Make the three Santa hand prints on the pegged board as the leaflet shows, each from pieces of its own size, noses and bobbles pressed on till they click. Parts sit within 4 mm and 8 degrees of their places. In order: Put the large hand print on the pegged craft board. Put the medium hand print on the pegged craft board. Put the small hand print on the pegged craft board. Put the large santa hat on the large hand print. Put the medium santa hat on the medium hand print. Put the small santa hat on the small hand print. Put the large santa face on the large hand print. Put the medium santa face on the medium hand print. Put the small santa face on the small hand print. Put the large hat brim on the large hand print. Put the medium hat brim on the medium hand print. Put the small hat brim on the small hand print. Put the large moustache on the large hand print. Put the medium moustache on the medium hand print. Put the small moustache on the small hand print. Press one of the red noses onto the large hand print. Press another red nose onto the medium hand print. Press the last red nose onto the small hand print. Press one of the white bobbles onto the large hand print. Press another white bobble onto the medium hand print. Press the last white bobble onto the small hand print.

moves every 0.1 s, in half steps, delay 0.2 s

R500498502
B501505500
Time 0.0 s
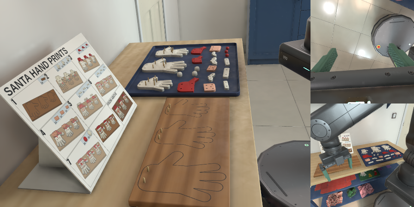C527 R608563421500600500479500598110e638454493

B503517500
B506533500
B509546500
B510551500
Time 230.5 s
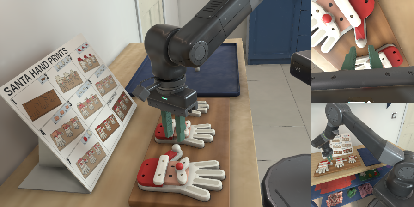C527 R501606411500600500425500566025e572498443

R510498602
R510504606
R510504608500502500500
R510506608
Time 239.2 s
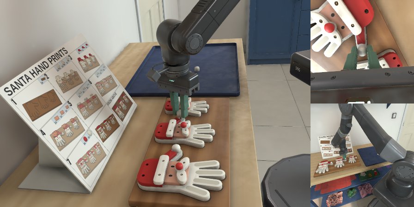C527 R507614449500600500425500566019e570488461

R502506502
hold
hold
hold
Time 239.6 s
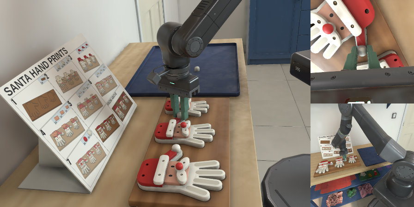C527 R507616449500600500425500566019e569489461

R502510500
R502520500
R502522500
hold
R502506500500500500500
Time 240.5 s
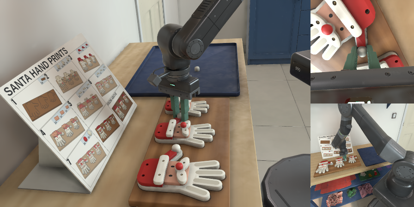C527 R507617448500600500425500566019e569490460

hold
R502496502
hold
hold
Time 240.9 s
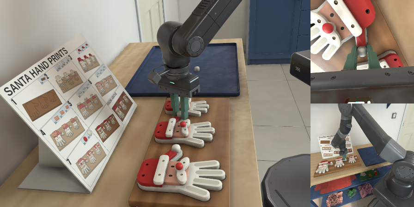C527 R507615448500600500425500566019e569489460

R502502502
R504508502500500500512
hold
R502502502
hold
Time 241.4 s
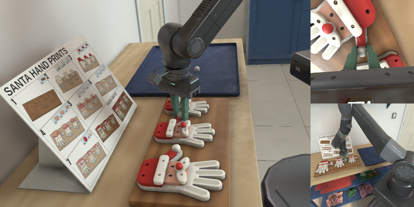C527 R507616448500600500425500566019e569489460

R502496502
R502482502
R502466504
R504454516
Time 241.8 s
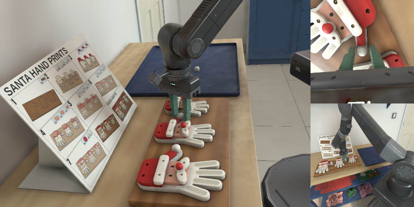C527 R507616449500600500425500566031e569489460

R508450533
R515466561
R520486586
R522500602
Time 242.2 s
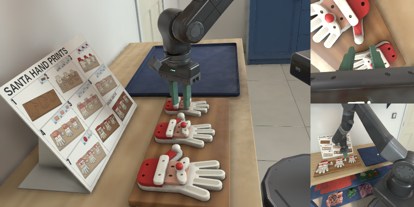C527 R508607454500600500425500566031e573483464

R524504606
R524506606
R524506606
R524506606
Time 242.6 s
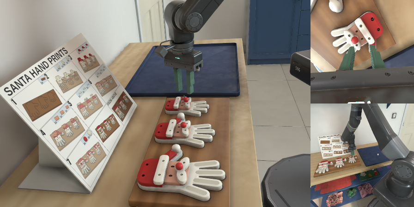C527 R513607472500600500425500566031e574478475

R526508606
R526508606
R524506606
R524506606502502500500
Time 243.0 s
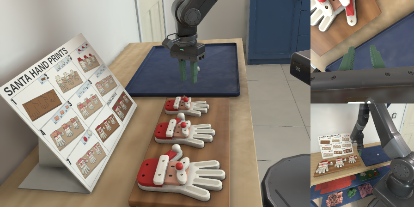C527 R519609498500600499425500566031e574476487

R526508606
R526506604
R524506604
R524508604
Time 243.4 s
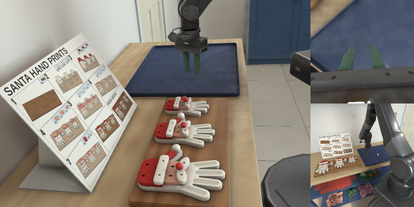C527 R524611521500600500425500567031e573476500

R524508602
R523510594
R522512582
R515516559
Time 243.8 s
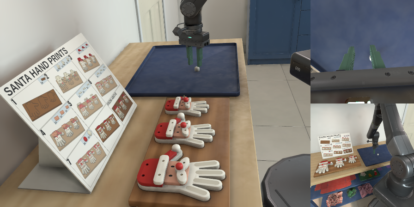C527 R529613544500600500425500567031e573477514

R510516535
R506510515
hold
hold
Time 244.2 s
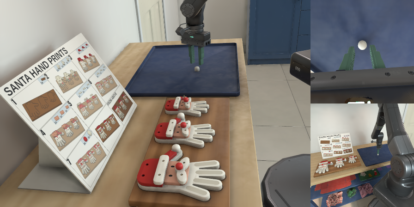C527 R532616555500600500425500567031e573480523

hold
hold
R502498498
R502498496
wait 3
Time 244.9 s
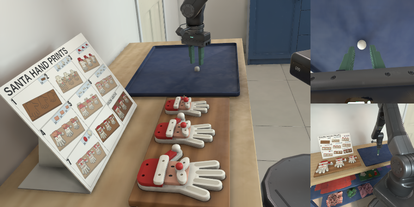C527 R531616555500600500425500567031e572481523

R502510498500502500500
R502524498
R502530498
R502528498
R502516500
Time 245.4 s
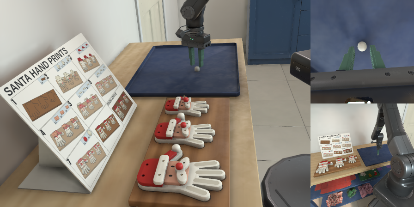C527 R531619555500600500426500567031e571482524

hold
hold
R502498498500500500493
R502498498
